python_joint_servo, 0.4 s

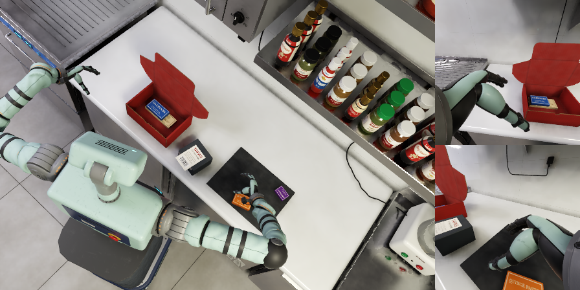R joints 25 102 -72 111 33 25 82, 353 -377 124, 7 68 -72, 100 -5 6, 71, tips 13 -3 104, 17 81 105, 3 81 105. L joints -6 69 20 120 108 -66 63, 405 341 290, 12 -70 -70, -99 -17 0, 81, tips 13 10 103, 18 -89 104, 3 -90 105. Torso joints 354. Base. Camera -206 -268 1575, 42 3 -91, 40 -90 16
right.servo_j([0.441, 1.784, -1.251, 1.934, 0.580, 0.436, 1.428])
right.gripper.move(0.071)
right.move_thumb(0.013, -0.003, 0.104)
right.move_index(0.017, 0.081, 0.105)
right.move_middle(0.003, 0.081, 0.105)
left.servo_j([-0.097, 1.198, 0.357, 2.096, 1.881, -1.158, 1.100])
left.gripper.move(0.081)
left.move_thumb(0.013, 0.010, 0.103)
left.move_index(0.018, -0.089, 0.104)
left.move_middle(0.003, -0.090, 0.105)
torso.move(0.354)
base.move(0.000, 0.000, 0.000)

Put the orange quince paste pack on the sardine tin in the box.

right.servo_j([0.380, 1.728, -1.329, 1.654, 0.332, 0.781, 1.432])
left.servo_j([-0.096, 1.198, 0.357, 2.095, 1.881, -1.158, 1.099])
left.move_middle(0.003, -0.089, 0.105)
